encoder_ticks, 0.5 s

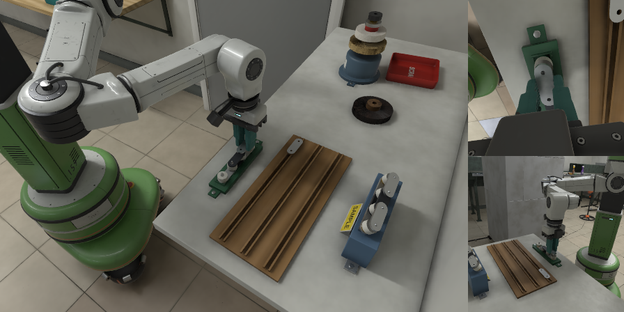R joints 87 81 -98 131 78 -89 -14, 694 -202 55, 0 0 -100, 85 -52 0, 21. Torso joints 401. Base. Camera 728 -751 593, -8 68 -73, 100 7 -5
3033,2971,931,3536,2937,1031,1894,21,401,0,0,2048

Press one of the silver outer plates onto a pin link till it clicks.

3034,2958,912,3529,2915,1038,1890,0,401,0,0,2048
